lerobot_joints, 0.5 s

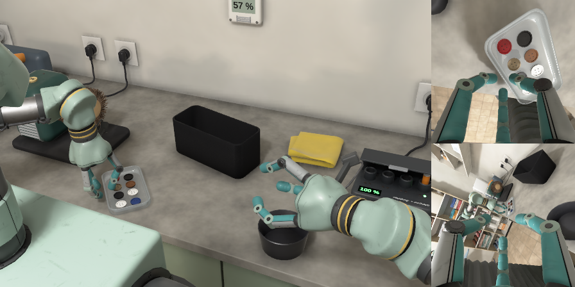R joints 51 67 -59 128 -76 23 -41, 449 -116 208, 38 90 -21, -8 -19 -98, 50, tips 0 -33 147, 29 17 146, -29 17 146. L joints 78 56 -84 98 -127 99 -34, 504 330 30, 5 -5 -100, 70 -71 7, 25, tips 0 21 147, 18 -10 146, -17 -10 146. Torso joints 391. Camera -161 -340 725, 74 39 -55, 44 -90 -6
{"right_j1.pos": 51.5, "right_j2.pos": 67.4, "right_j3.pos": -59.0, "right_j4.pos": 128.1, "right_j5.pos": -76.1, "right_j6.pos": 23.0, "right_j7.pos": -40.6, "right_grip.pos": 35, "right_thumb_x.pos": 0.0, "right_thumb_y.pos": -32.9, "right_thumb_z.pos": 146.9, "right_index_x.pos": 28.5, "right_index_y.pos": 16.6, "right_index_z.pos": 146.5, "right_middle_x.pos": -28.6, "right_middle_y.pos": 16.5, "right_middle_z.pos": 146.5, "left_j1.pos": 77.7, "left_j2.pos": 56.4, "left_j3.pos": -84.5, "left_j4.pos": 98.3, "left_j5.pos": -127.5, "left_j6.pos": 98.9, "left_j7.pos": -34.0, "left_grip.pos": 17, "left_thumb_x.pos": 0.0, "left_thumb_y.pos": 20.7, "left_thumb_z.pos": 146.7, "left_index_x.pos": 17.5, "left_index_y.pos": -10.1, "left_index_z.pos": 146.3, "left_middle_x.pos": -17.4, "left_middle_y.pos": -10.2, "left_middle_z.pos": 146.5, "t1.pos": 391.2}

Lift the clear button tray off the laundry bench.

{"right_j1.pos": 51.5, "right_j2.pos": 67.4, "right_j3.pos": -59.0, "right_j4.pos": 128.1, "right_j5.pos": -76.1, "right_j6.pos": 23.0, "right_j7.pos": -40.6, "right_grip.pos": 36, "right_thumb_x.pos": 0.0, "right_thumb_y.pos": -33.1, "right_thumb_z.pos": 146.9, "right_index_x.pos": 28.8, "right_index_y.pos": 16.8, "right_index_z.pos": 146.5, "right_middle_x.pos": -28.9, "right_middle_y.pos": 16.8, "right_middle_z.pos": 146.5, "left_j1.pos": 76.0, "left_j2.pos": 56.2, "left_j3.pos": -84.5, "left_j4.pos": 97.7, "left_j5.pos": -127.8, "left_j6.pos": 97.0, "left_j7.pos": -33.5, "left_grip.pos": 6, "left_thumb_x.pos": 0.0, "left_thumb_y.pos": 11.6, "left_thumb_z.pos": 146.7, "left_index_x.pos": 10.6, "left_index_y.pos": -6.5, "left_index_z.pos": 146.4, "left_middle_x.pos": -10.4, "left_middle_y.pos": -5.4, "left_middle_z.pos": 146.6, "t1.pos": 391.3}
